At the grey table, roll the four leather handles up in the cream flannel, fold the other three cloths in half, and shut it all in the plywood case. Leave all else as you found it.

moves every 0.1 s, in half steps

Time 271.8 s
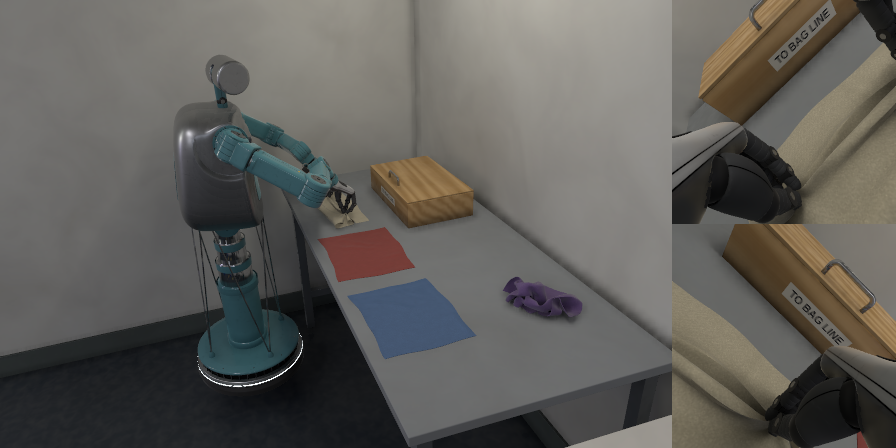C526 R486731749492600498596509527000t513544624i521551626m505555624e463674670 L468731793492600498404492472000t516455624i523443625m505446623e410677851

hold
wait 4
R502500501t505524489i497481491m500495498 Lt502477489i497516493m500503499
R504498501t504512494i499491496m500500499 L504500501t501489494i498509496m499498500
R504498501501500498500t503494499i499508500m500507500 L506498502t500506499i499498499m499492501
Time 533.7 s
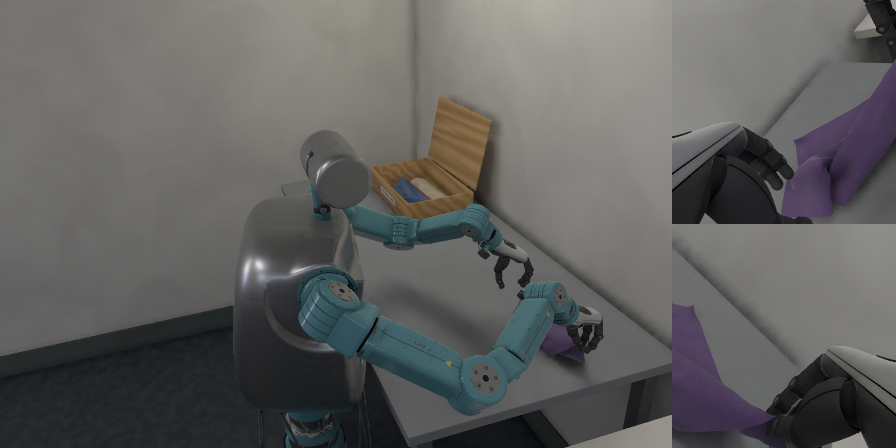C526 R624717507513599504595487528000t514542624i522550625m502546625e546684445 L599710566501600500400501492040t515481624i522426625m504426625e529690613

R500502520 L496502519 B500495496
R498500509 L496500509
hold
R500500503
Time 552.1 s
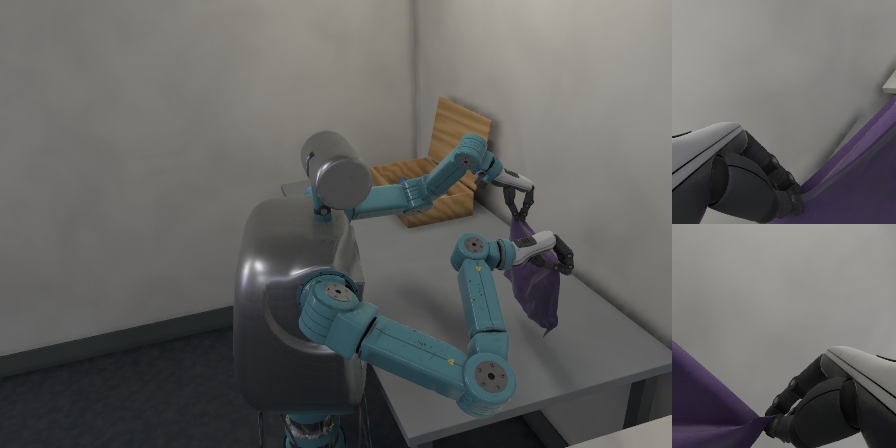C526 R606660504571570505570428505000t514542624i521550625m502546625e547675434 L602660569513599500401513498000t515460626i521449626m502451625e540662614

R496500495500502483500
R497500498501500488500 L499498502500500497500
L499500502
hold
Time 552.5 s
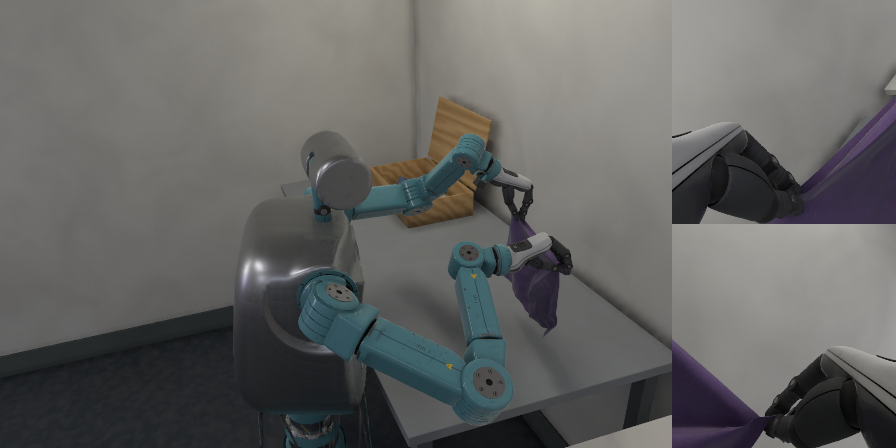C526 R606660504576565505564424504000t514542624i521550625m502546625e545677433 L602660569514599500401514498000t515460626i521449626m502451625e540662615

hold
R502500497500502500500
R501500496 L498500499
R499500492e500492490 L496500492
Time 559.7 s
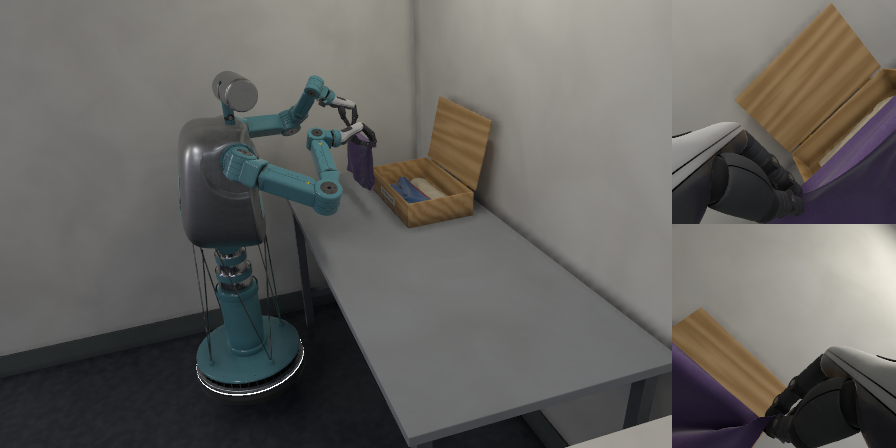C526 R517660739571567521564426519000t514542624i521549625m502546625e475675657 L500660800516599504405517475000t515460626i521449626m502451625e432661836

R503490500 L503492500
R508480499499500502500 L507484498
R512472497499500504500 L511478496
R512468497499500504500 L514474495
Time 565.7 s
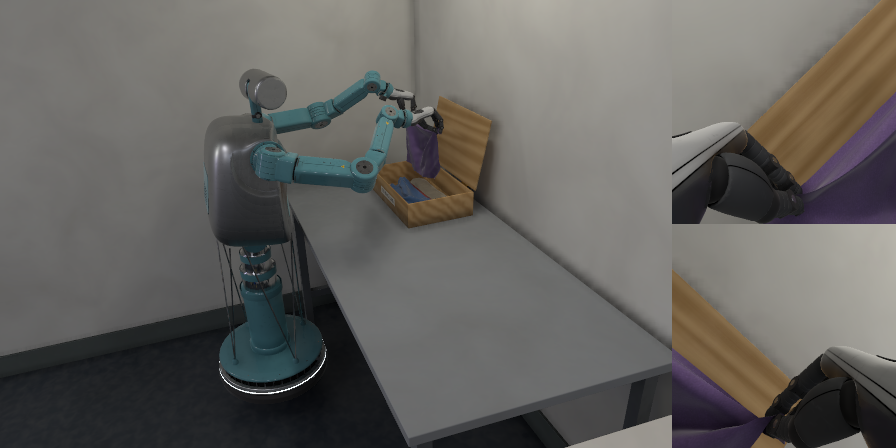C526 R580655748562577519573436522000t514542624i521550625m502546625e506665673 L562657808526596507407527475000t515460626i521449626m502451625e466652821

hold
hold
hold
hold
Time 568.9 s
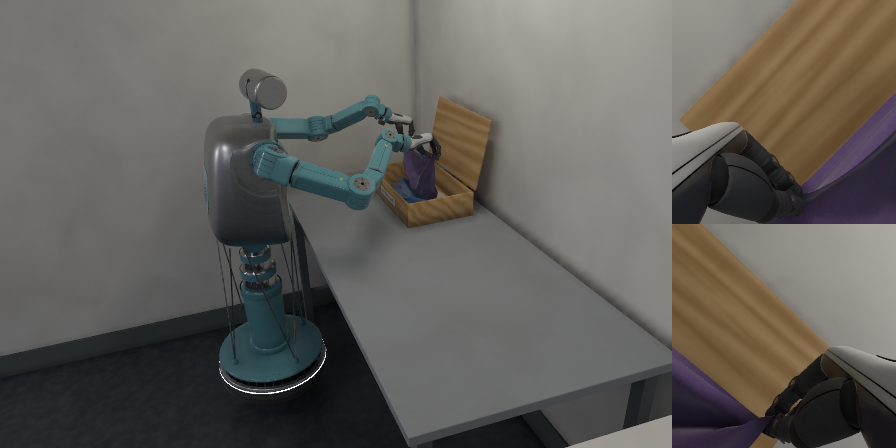C526 R575679743555581517578442523000t514542624i521550625m502546625e501677665 L557682803522597506406523475000t515460626i521449626m502451625e462667824

R470522493498500503500 L470524493498500509500
R470522490498500506500 L472524491
R470522490e494506481 L472524491498500506500
R470522493499500504500 L470524490498500506500
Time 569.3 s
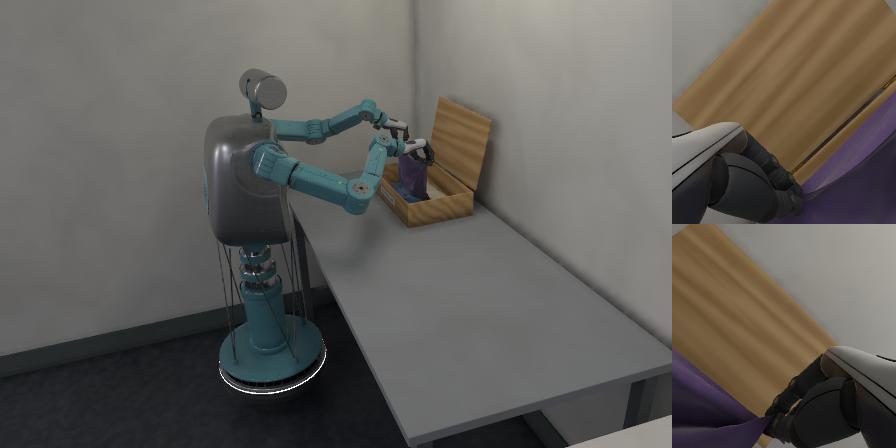C526 R569684741553583516580444524000t514542624i521550625m502546625e500679662 L551687801518598505405519475000t515460626i521449626m502451625e460671826

R472524491499500504500 L470524490498500506500
R472524491498500506500 L472524491500500507500
R472524491 L472524491500500507500
R470524490498500503500 L472524491498500506500
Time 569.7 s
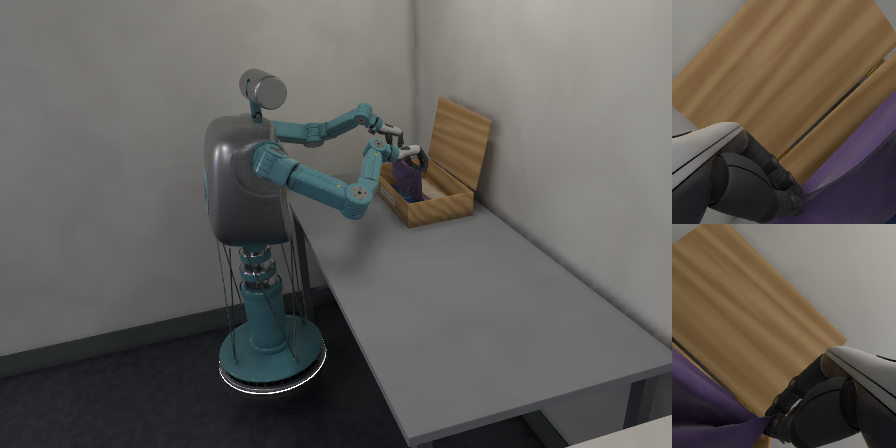C526 R562689739551585515581447524000t514542624i521550625m502546625e498682658 L545692799514599504404514475000t515460625i521449626m502451625e458675828

R470524490499500504500 L472526491498500506500
R470522493498500506500 L472524494498500506500
R479518494 L478518493
R486512495 L485512496e494502508
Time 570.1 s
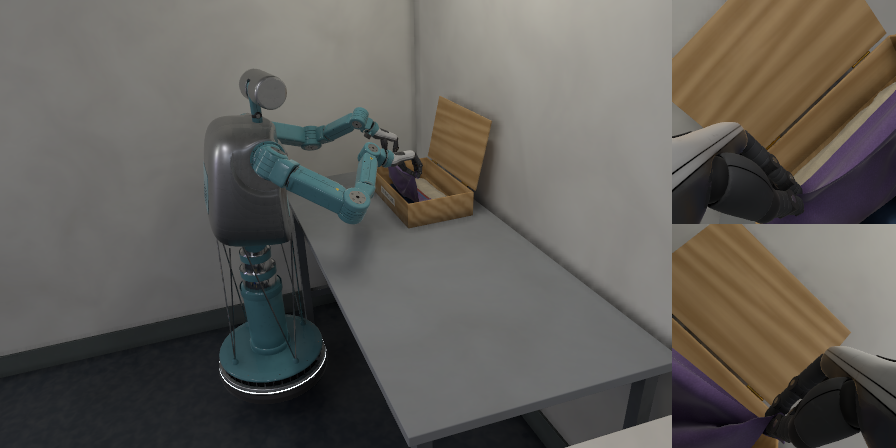C526 R557694738548586514583450525000t514542624i521550625m502546625e496684656 L539697798511599503404511475000t515460625i521449626m502451625e455679829

R492506497 L492506497
L498502499
L500500500499500502500
hold
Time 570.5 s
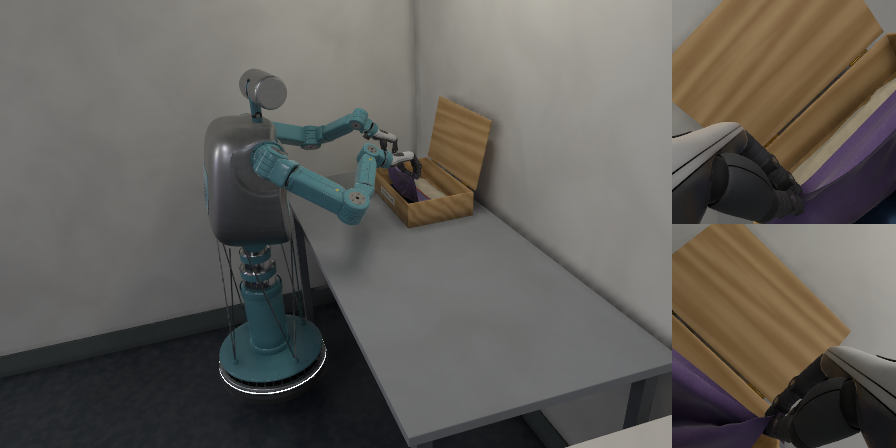C526 R556694737548586514583450525000t514542624i521550625m502546625e495685655 L539697797510599502404511475000t515460625i521449626m502451625e454678830

hold
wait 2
R498508499500500503500 L496508499
R494516498 L492516497
R490526497498500503500 L490524497
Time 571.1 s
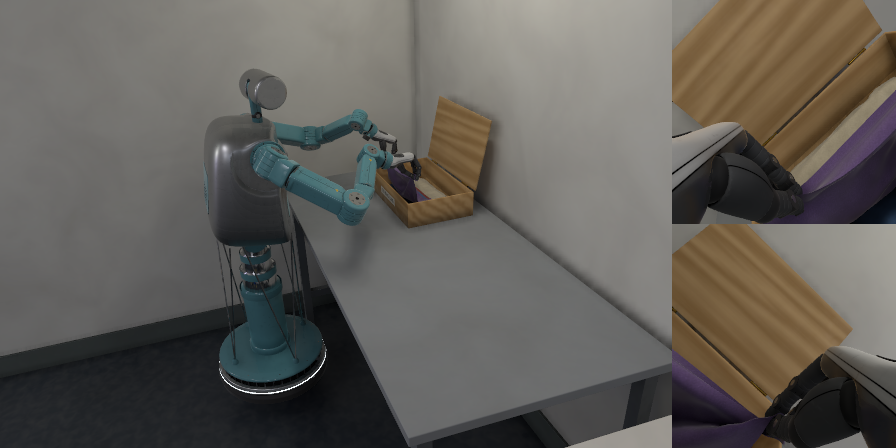C526 R556696737547587514583451525000t514542624i521550625m502546625e495686655 L538699797510599502404511475000t515460625i521449626m502451625e454679830

R490530497498500503500 L490528497
R494532498499500504500 L491532498501500498500
R500534500498500506500e497504498 L496534499
R508534503498500506500e499502502 L502532501502500497500
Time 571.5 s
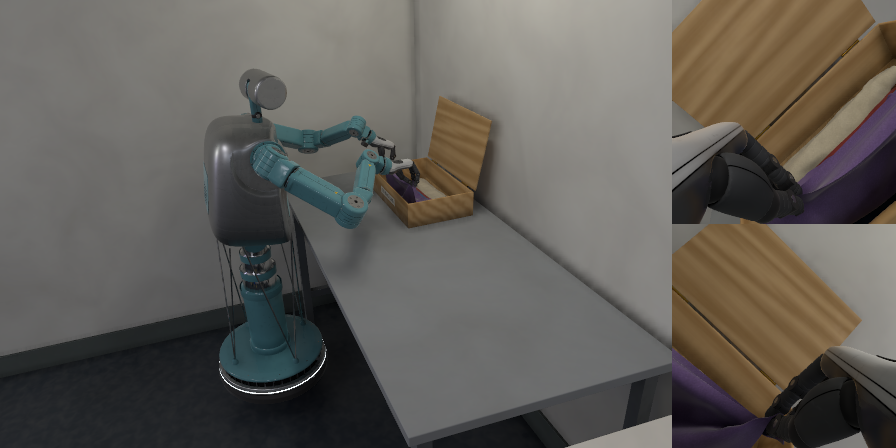C526 R554703737544589513585454525000t514542624i521550625m502546625e494688654 L536705797511599503404511475000t515460625i521449626m502451625e451683831

R514530505499500504500e499504504 L508530503501500496500
R516530505499500504500 L512526504502500494500
R521526506498500506500 L515524504502500494500
R525522506498500506500 L516520505502500491500
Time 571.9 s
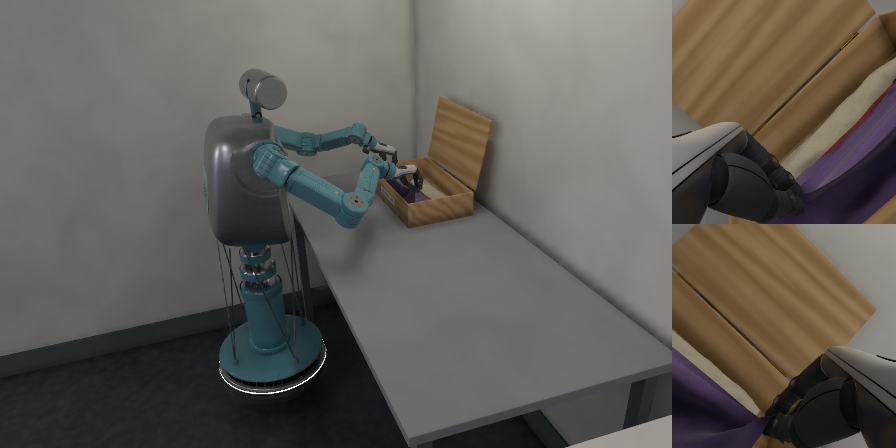C526 R558709738541590512587457526000t514542624i521550625m502546625e494688656 L539711797515599504404515475000t515460625i521449626m502451625e450686830

R528520509498500506500 L520518507503500490500
R528520509498500506500 L520516507503500490500
R528518509498500506500 L521516506502500491500
R528518509499500504500 L524514505503500490500
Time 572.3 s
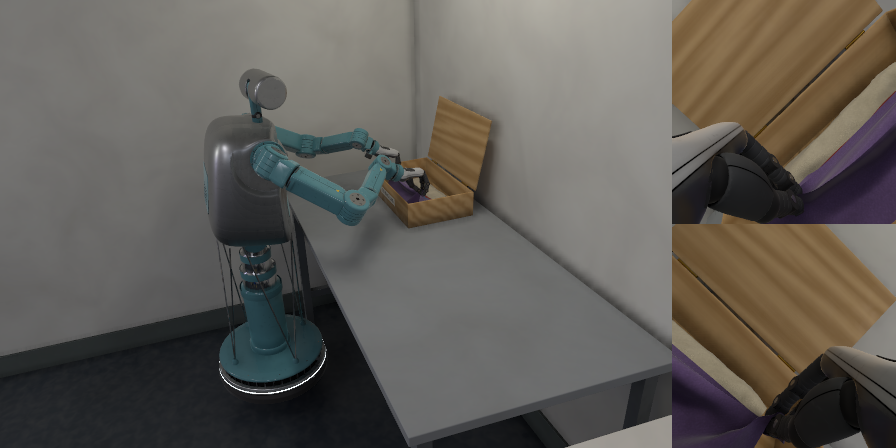C526 R564713740537592511589462526000t514542624i522550625m502546625e495688661 L543715799521598506406522475000t515460626i521449626m502451625e449688829

R528518509499500504500 L524514505503500490500
R527518508499500504500 L524514508501500488500
R527518508499500504500 L524512508501500488500
R521514506 L518510506502500491500
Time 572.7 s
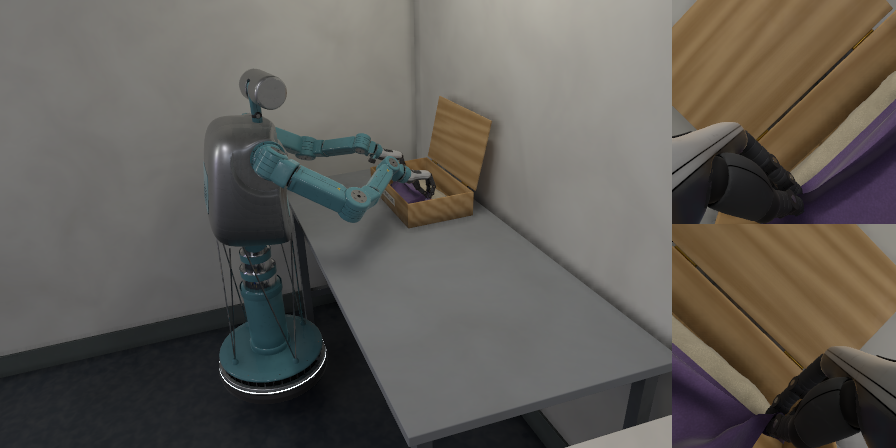C526 R570717741533594510590465527000t514542624i522550625m502546625e496687665 L549717800529595507408530476000t515460626i521449626m502451625e449689828

R515510504499500502500 L512508504502500494500
hold
hold
R500500500
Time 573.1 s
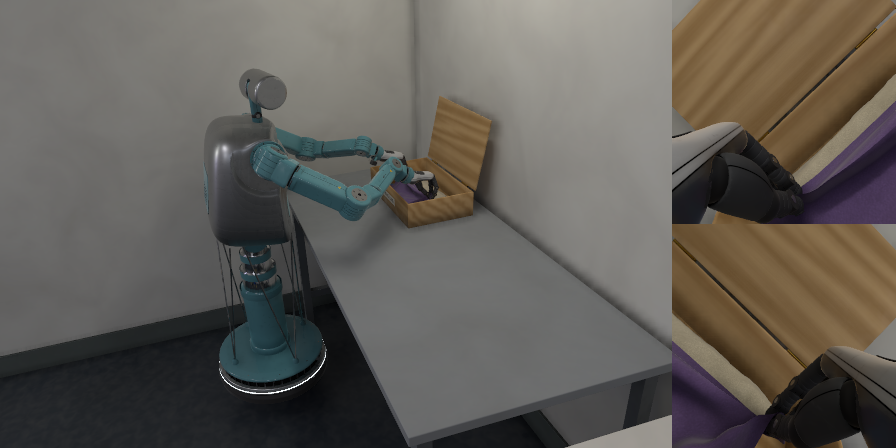C526 R571719742533594510590466527000t514542624i522550625m502546625e497687667 L550718801532595508409533476000t515460626i521449626m502452625e449690827

hold
L500500500
L502500501501500498500
R504502501501500498500 L506500502502500494500
R506504502501500496500 L510502503502500491500
R508504503501500496500 L513504502503500490500
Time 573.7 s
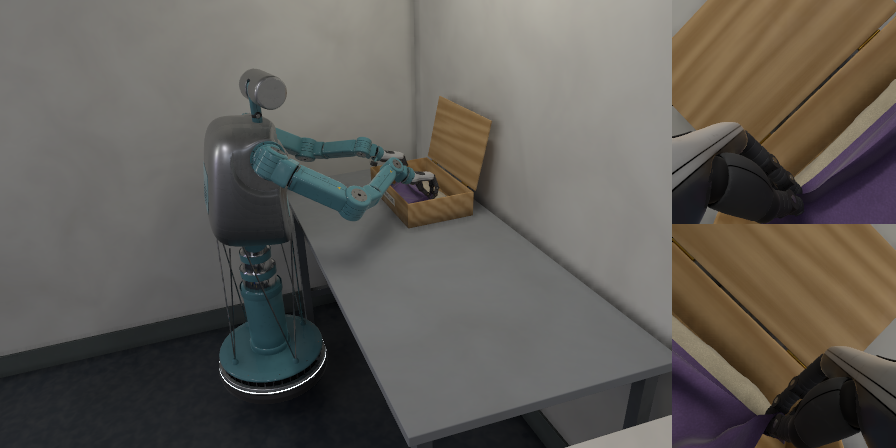C526 R572719742534593510590464527000t514542624i522550625m502546625e496687667 L552718801535593509410536476000t515460626i521449626m502452625e449691827

R506508502501500496500 L509508502503500490500
R503512500 L500514500
R498516499 L496516499
R494516498 L494514498
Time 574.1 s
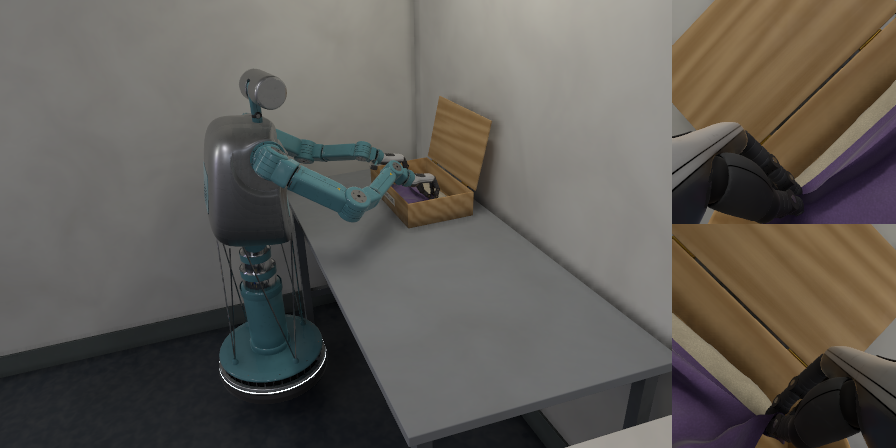C526 R573721742536593511589463527000t514542624i522550625m502546625e496689668 L552721802539592510411540477000t515460626i521449626m502452625e448693826

R494514498 L491516498499500502500
R494512498499500502500 L490516497499500504500e496500505
R494510498 L490512497
R497508498500500503500 L493506500500500503500
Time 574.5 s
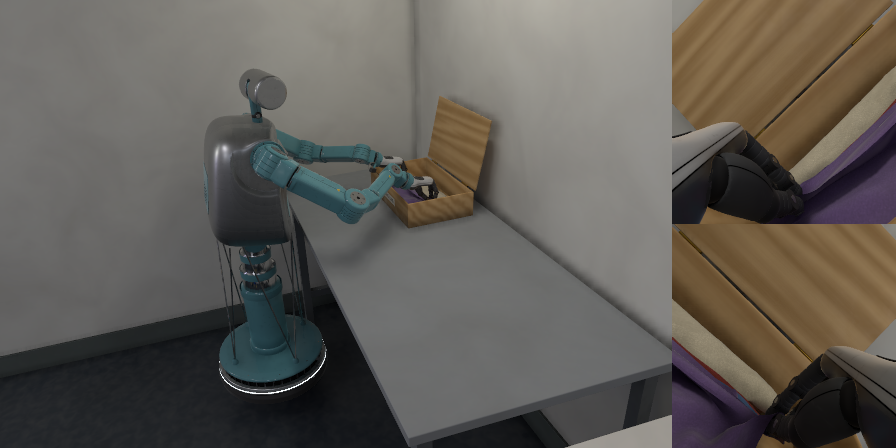C526 R571724742535593510589463527000t514542624i522550625m502546625e495690667 L551724801537592510411539477000t515460626i521449626m502452625e447693827

R498504499e502494497 L496504499
L498502499
R500500500
hold
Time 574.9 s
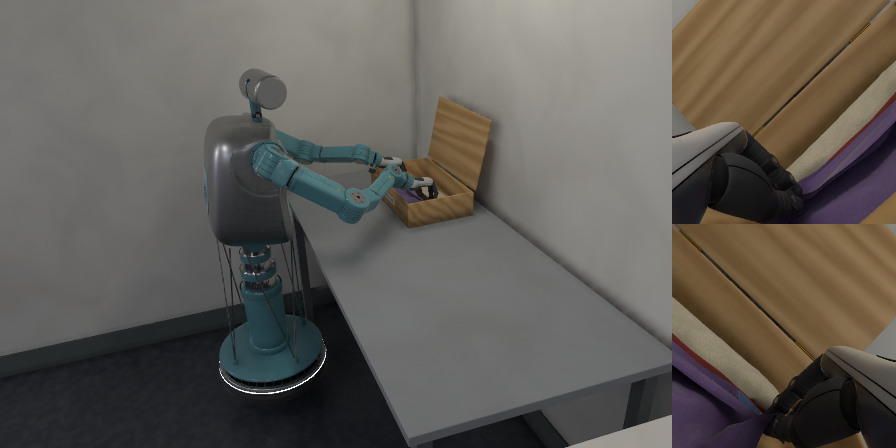C526 R571724742534593511589464527000t514542624i522550625m502546625e495689667 L550724801537593510410538477000t515460626i521449626m502452625e446693827

hold
Rt504525489i498485493m502493496 Lt504470487i498518492m502507496
Rt503510495i499497497m502502498 Lt502486494i500506497m501498498
Rt502493499i500509499m501513500 Lt501504498i500490500m501488500
Rt502487500i500513500m502515500 Lt500511499i499486500m501486500
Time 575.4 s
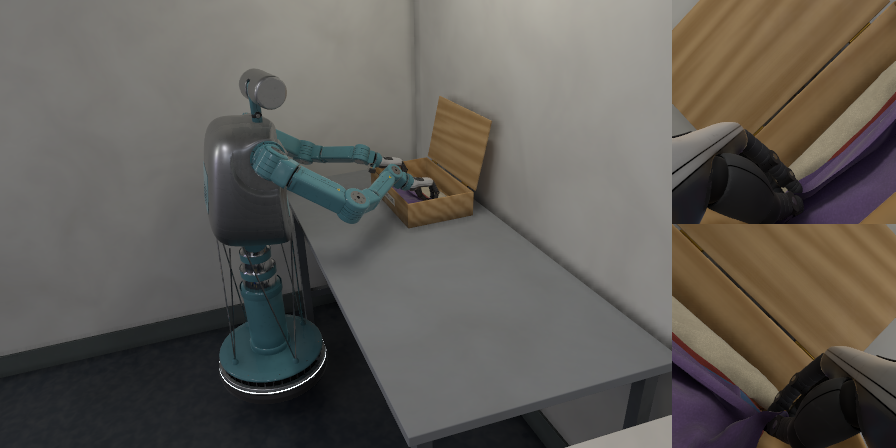C526 R571725742534593510589464527000t515541623i521555625m503554625e495689667 L550724801537593510410538477000t515460624i522445626m503445625e446693827

Rt501484501i500513500m501516500 Lt500513499i499486499m501486500
Rt500490502i500508501m501509501 Lt500510500i499492499m501493500
Rt500496501i500502501m500503501 Lt500503500i500498500m500498500
Rt500500501i500499500
Rt500501500m500499500
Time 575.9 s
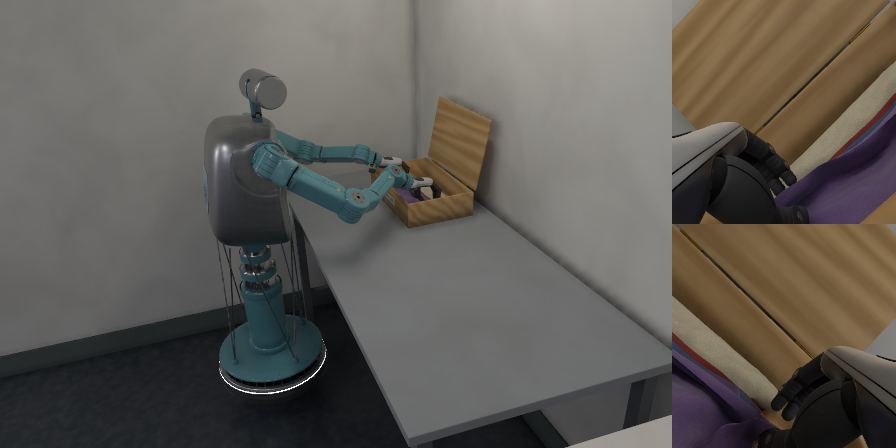C526 R571725742534593510589464527021t515528625i521564626m504565626e495689667 L550724801537593510410538477021t515471624i521435625m504435625e446693827

Li500501500
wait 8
R504494488499500502500 L508490503499500502500
R508484479499500504500 L514478508498500506500
R507466478498500509500 L513464512497500510500
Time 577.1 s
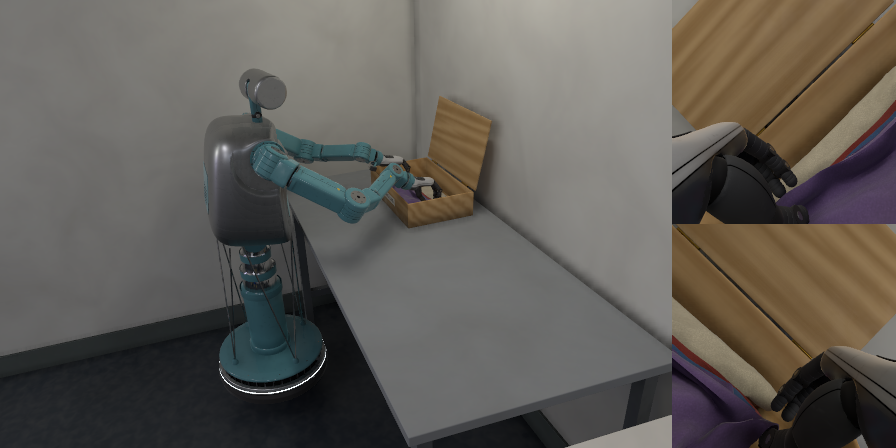C526 R572723740533594510590465527020t515529625i521564625m504564625e496688665 L551722802535593509410536476020t515471624i521436625m504435625e448692827

R500454483496500512500 L508456513496498515500
R490446490496500512500 L496452512496498515500
R482448494495500514500 L484452508496498515500
R475452496495500514500 L474454505496498515500
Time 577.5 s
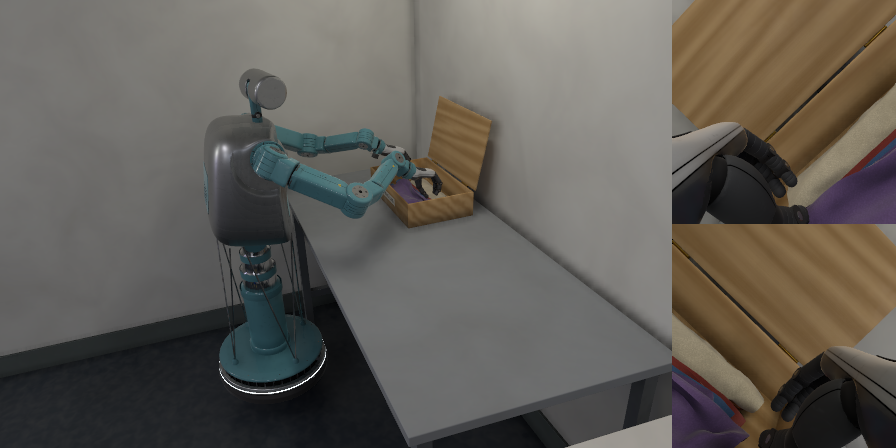C526 R570713737525597507593474528020t515529625i521564625m504564625e499682664 L550713804525597507407526475020t515471624i521436625m504435625e451685828

R471454498496500515500 L468456503496498515500
R465460496496500515500 L463460502496496512500
R461464496496500512500e509478492 L460462500496496512500e497480520
R455470496496500509500 L455472496497498510500
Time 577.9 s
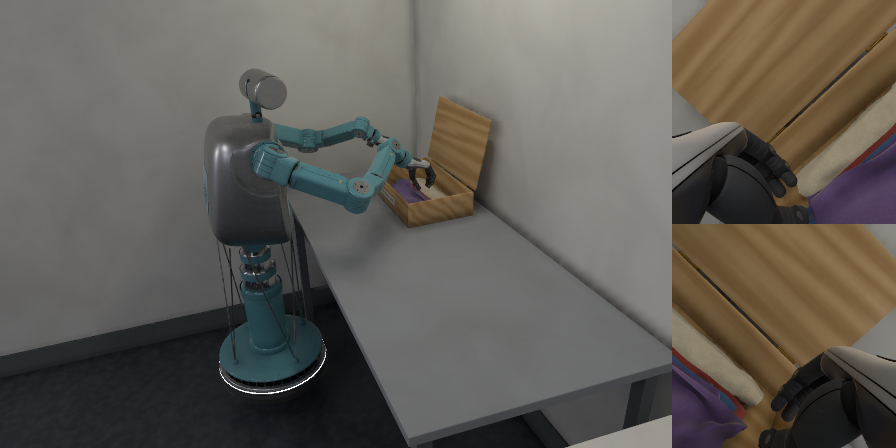C526 R562704736515599505595484528020t515529625i521564625m504564625e500678662 L542704804516599504405516472020t515471624i521436625m504435625e451682832

R452476494497500508500 L452478494498500509500
R448484493498500506500 L448484493498500506500
R448488493498500506500 L447486490498500506500
R446490492498500506500 L446488489498500506500
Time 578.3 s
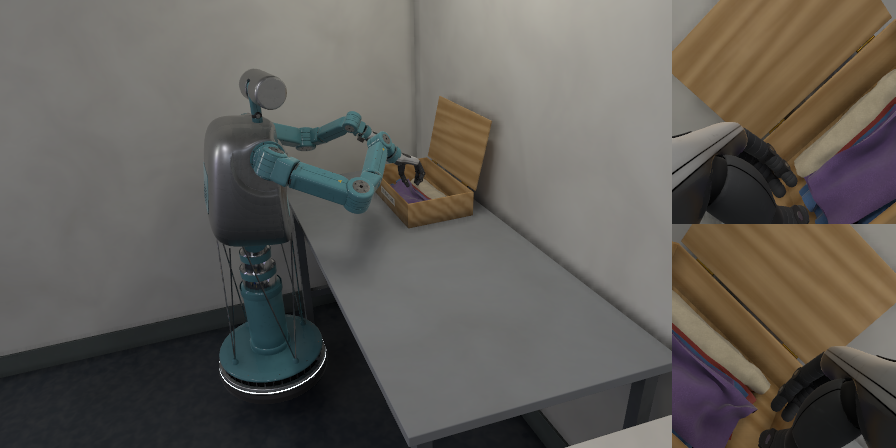C526 R551700735511599503595488529020t515529625i521564625m504564625e500677660 L531700802511599503405512472020t515471624i521436625m504435625e448681836

R446490492499500504500 L446490489498500506500
R446490492499500504500 L446490489
R448490493498500506500 L450490490499500504500
R459492494e500494493 L460494493
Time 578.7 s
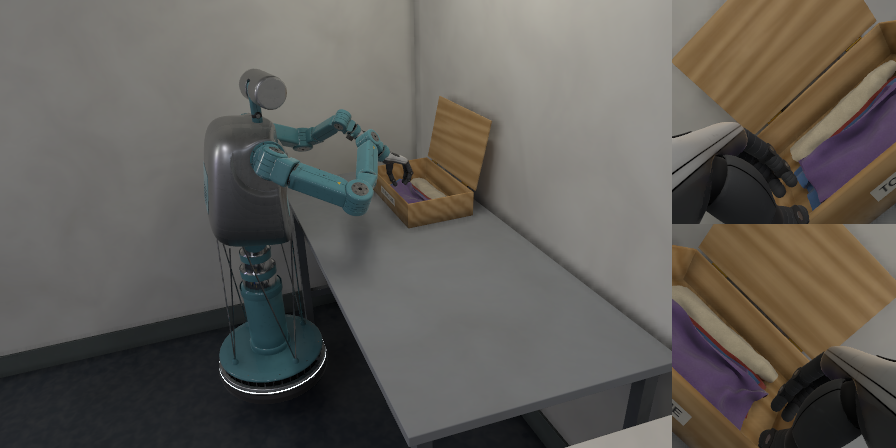C526 R540698733508600502595492529020t515529625i521564625m504564625e499678657 L520698800509600502405509471020t515471624i521436625m504435625e444683839

R475496496 L474496495499500504500
R488498499 L488498496
hold
hold
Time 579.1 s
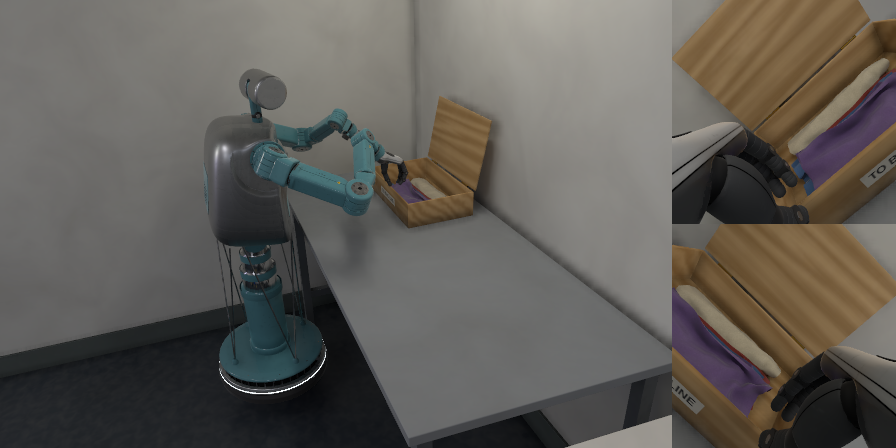C526 R536697732507600502596493529020t515529625i521564625m504564625e499677656 L516697799507600502404507471020t515471624i521436625m504435625e444683840

hold
R500498500 L500498500
R500488500e494504508 L500488500e500496493
R498472499e485500514 L498472499e496492482
R498456499e480490517 L498456499e495482474
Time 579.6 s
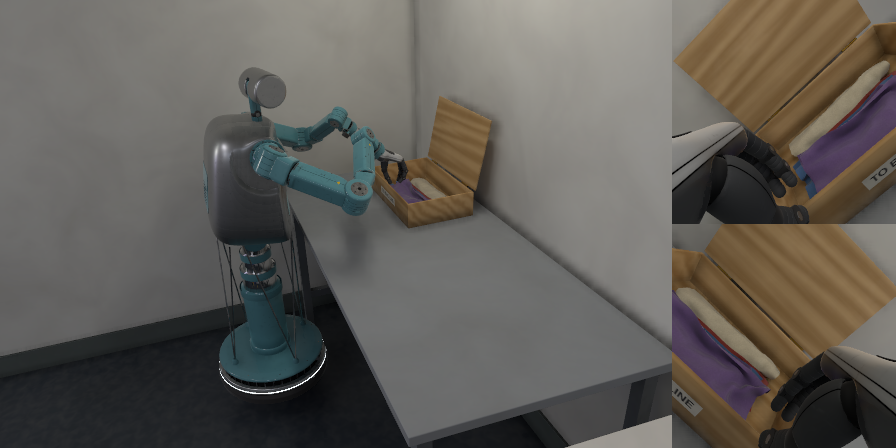C526 R536694732507600502596493529020t515529625i521564625m504564625e498677658 L516694799507600502404507471020t515471624i521436625m504435625e444682838

R498446499e480480520 L497448500501498498500e496476472
R500448500e483478520 L500448500e496472475
R499456502e482476517 L500456500e494472478
R500460500e482476514 L502460501e494472478
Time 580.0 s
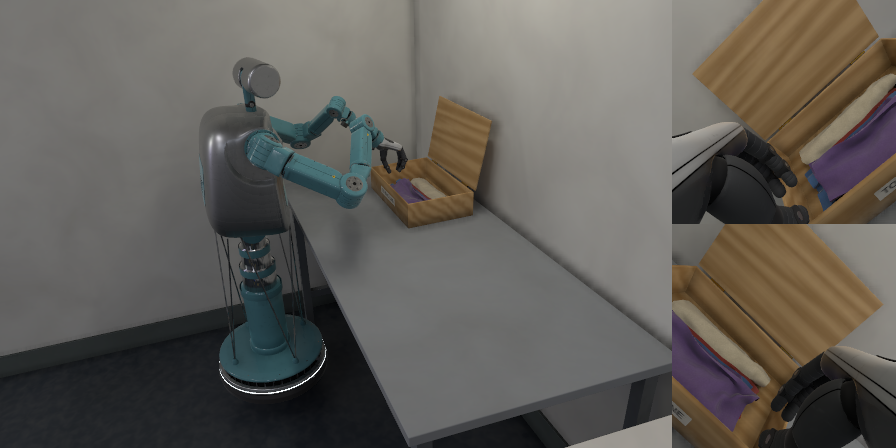C526 R536683732507600502596493529020t515529625i521564625m504564625e494673662 L516683799507600502405508471020t515471624i521436625m504435625e443676833

R502462501e482476514 L500462500e494474478
R502470501e479482514 L500470500e491478476
R502486501e478494513 L502484501499500502500e490488477
R500496500500500500500e484504511 Le495500484
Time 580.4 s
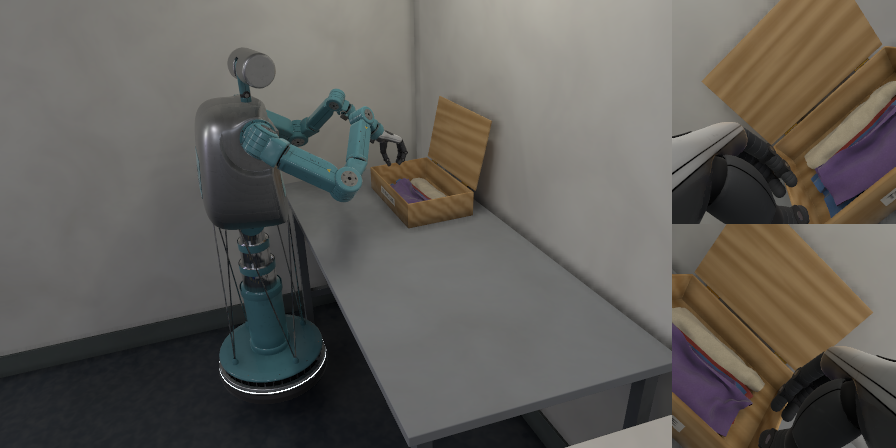C526 R536677732507600502596493529020t515529625i521564625m504564625e490669665 L516677799507600502405507471020t515471624i521436625m504435625e441671828

hold
hold
hold
hold
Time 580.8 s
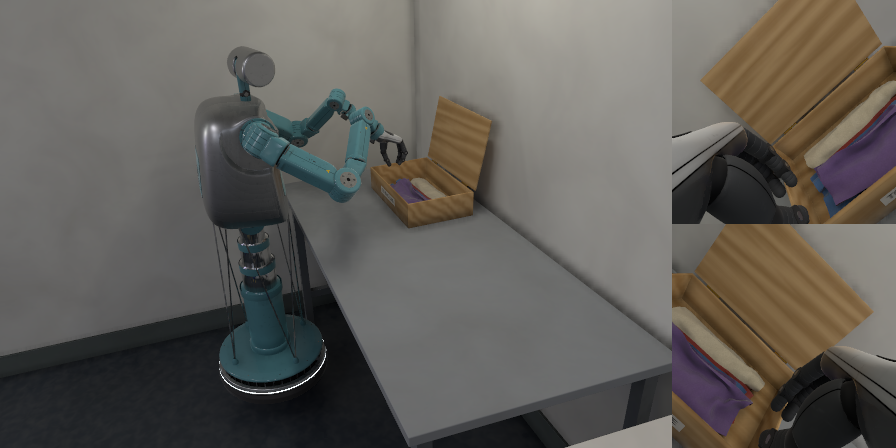C526 R536677732507600502596493529020t515529625i521564625m504564625e489670666 L516677799507600502405507471020t515471624i521436625m504435625e441672827

B500500499
B500501490
B499501475
B499502459
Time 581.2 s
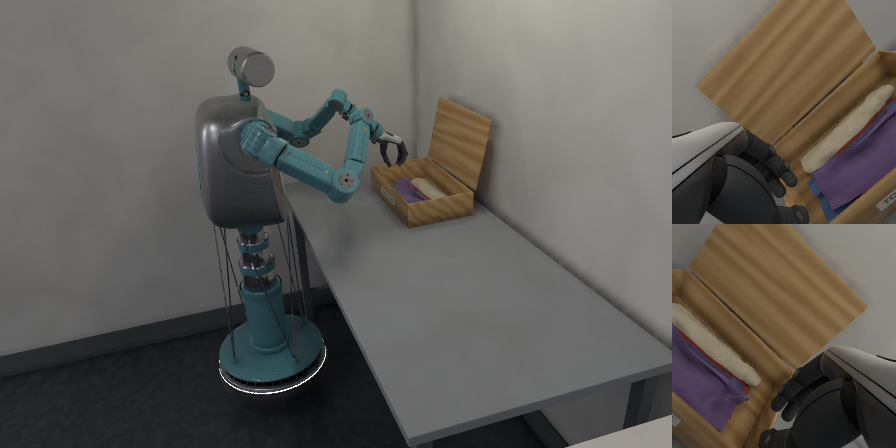C526 R536677728507600502597493525020t515529625i521564625m504564625e487670663 L518677796507600501404507474020t515471624i521436625m504435625e444672825

B500502446
L501500498 B500503437
B499503434
R500500500 B499503435
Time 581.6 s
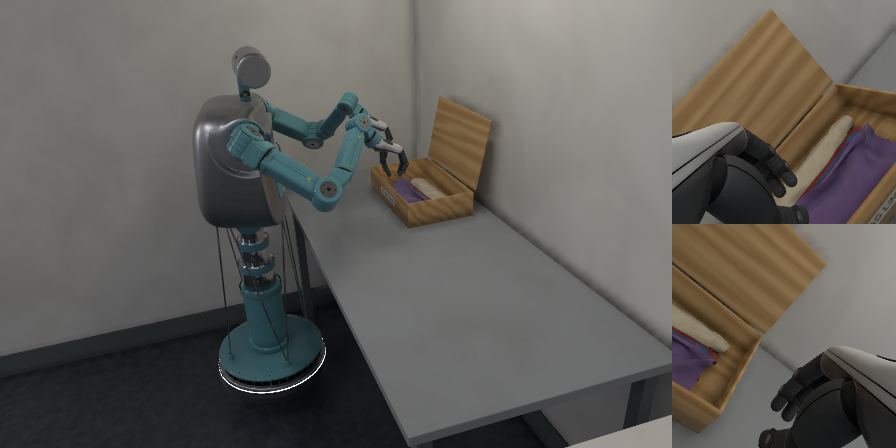C526 R533677702507600500600493507020t515529625i521564625m504564625e473670648 L529677772507600500401507492020t515471624i521436625m504435625e461672816

B500503440
B500502450
B500501463
B500501478
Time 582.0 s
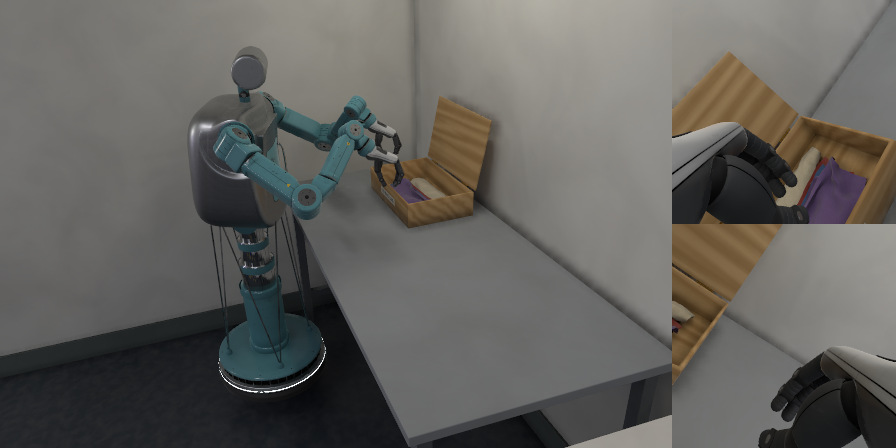C526 R527677682507600499599493491020t515529625i521564625m504564625e459670637 L534677751507600499401507508020t515471624i521436625m504435625e474672805

hold
hold
R500498507500498500500t500499500i500502500m500501500 L507490518500498497500t500502500i500498500m500498500 B500500500
R499494512500496497500t500495500i500505500m500505500 L514480535500494493500t500506500i500494500m500494500
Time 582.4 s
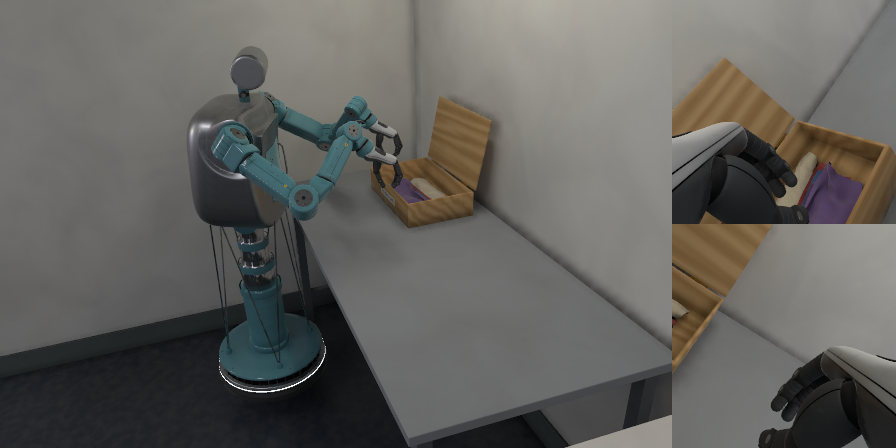C526 R527677681507600499599493490020t515529625i521564625m504565625e458670637 L534677751508600499401508509021t515471624i521435625m504435625e475672805

R498490519501494496500 L521468556501490488500
R498490526499494494500 L525464566500488487500
R500490527499494494500 L527460570500488487500
R499490524499492494500 L527460570501488486500
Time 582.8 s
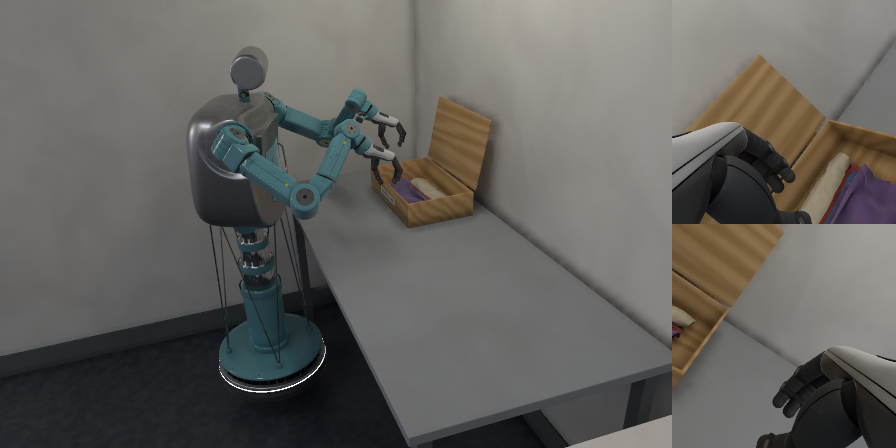C526 R526675685511599499599489494030t515524625i521569625m504569626e459670638 L540669764516599500401516501032t515476624i521430625m504430625e474669812

R498490526501492496500 L527460570501488486500
R498490526501492496500 L527460570501488486500
R498488526501492496500 L527462570502488487500
R497488528499492494500 L530462570502488487500
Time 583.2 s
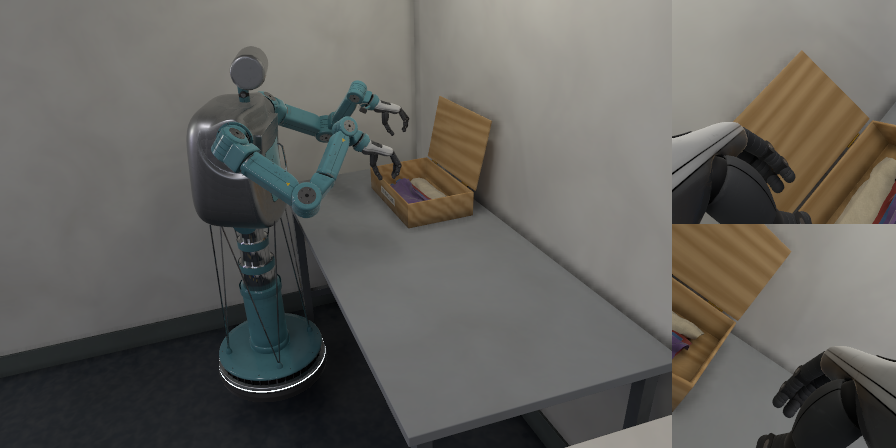C526 R526673691514599500599486500030t515524625i521569625m504569626e460669641 L546661779526596502404526493032t515477624i521430625m504430625e473666819

R497490530499492494500 L533464570500488487500
R498490533501490496500 L536466569500488487500
R498490536501490496500 L538468566502490487500
R496490539500488493500 L541468566502490487500
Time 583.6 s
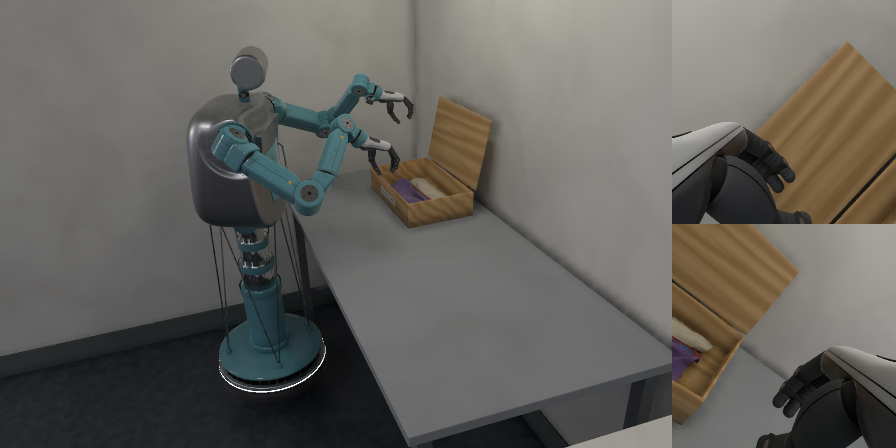C526 R526671698518598501598482507030t515524625i521569625m504569626e462669644 L554653794535594506407535485032t515477624i521430625m504430625e472663824

R493490542500486493500 L546470565501492488500e500478520
R495490544502486494500 L549472564503492490500
R495490546502486494500 L550474563503492490500
R494490545501486496500 L550476563504490488500
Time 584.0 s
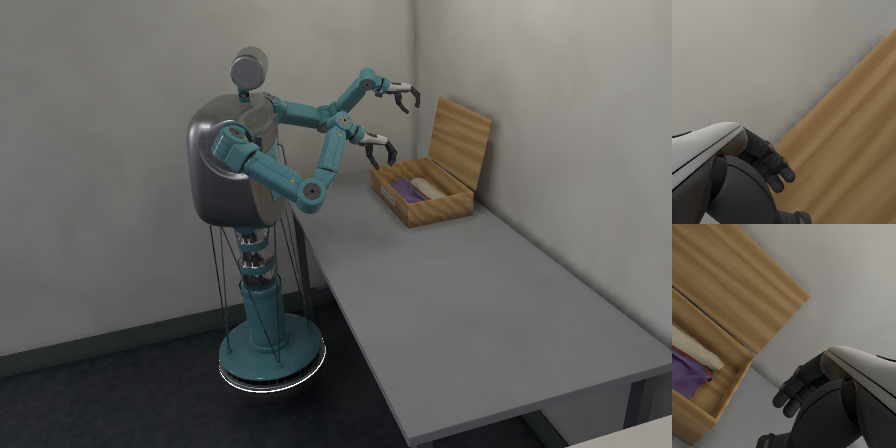C526 R525668707523597504596477517030t515524625i521569625m504569626e463669648 L564647807541591509411542480032t515477624i521430625m504430625e473658827

R492490547502486494500 L549474564504490488500
R494490545502486494500 L547476560503492490500
R494492535501488496500e508488506 L538482546502494491500
R498494523500492497500e508484496 L526488529500496493500
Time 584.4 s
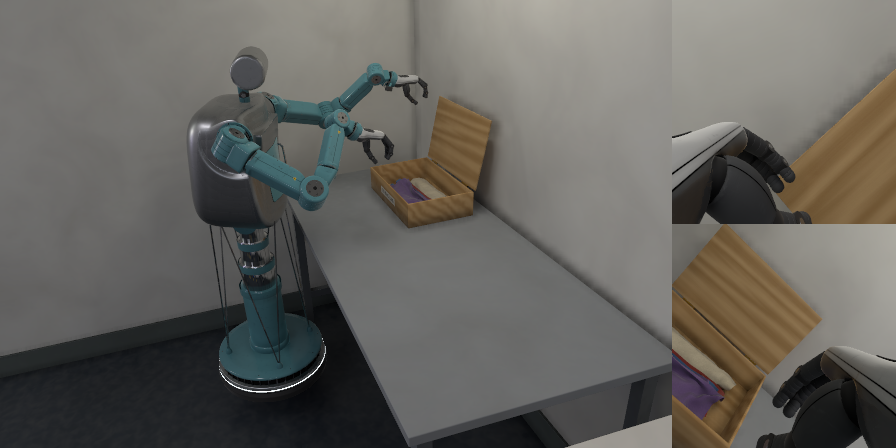C526 R523666716526596507593473526030t515524625i521569625m504569626e465668651 L574642820546588513416548476032t515477624i521430625m504430625e475654827

R498498509 L512494514501498496500
hold
hold
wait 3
R501500498
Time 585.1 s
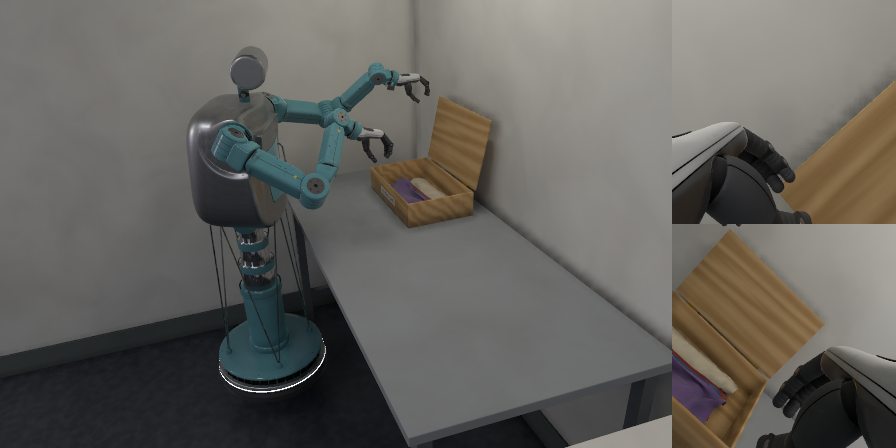C526 R523666718526596507592473527030t515524625i521569625m504569626e465667651 L576641822548587514417550475032t515477624i521430625m504430625e475653827

hold
hold
hold
L510500503
L521500508
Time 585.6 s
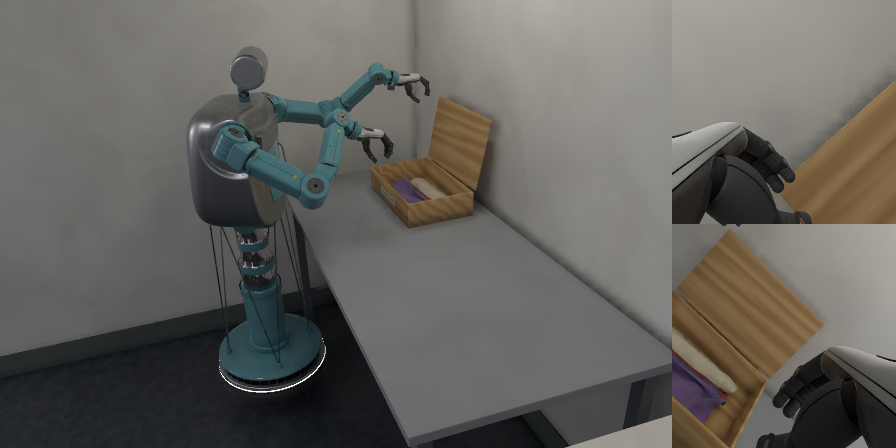C526 R523666717526596507592473527030t515524625i521569625m504569626e465667651 L576641822548587514417550475032t515477624i521430625m504430625e475653827

L532500511500502500500
L538502513
L540502513501502498500
L542502514
